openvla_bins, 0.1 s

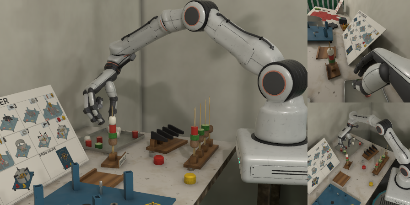R -181 59 1600, 21 97 -8, -85 14 -51, 22, tips 21 45 176, 34 88 178, 9 88 178, -14 57 94, -30 56 85. Base. Camera 522, 0 -98 -21

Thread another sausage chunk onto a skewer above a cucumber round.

114 136 136 127 139 133 41 128 128 128 128 128 128 128 128 128 128 128 128 128 128 128 128 128 128
